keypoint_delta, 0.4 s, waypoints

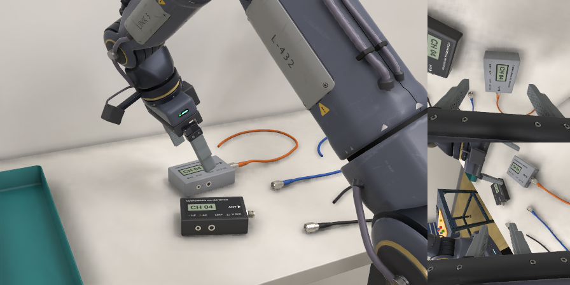R 157 251 852, -41 66 -63, 17 73 66, 35. L -29 392 797, 36 91 22, -51 0 86, 99. Camera 1263, 1 43 90, 100 -2 0

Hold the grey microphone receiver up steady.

R498500500500500500500500500 L500504501498501501502499503
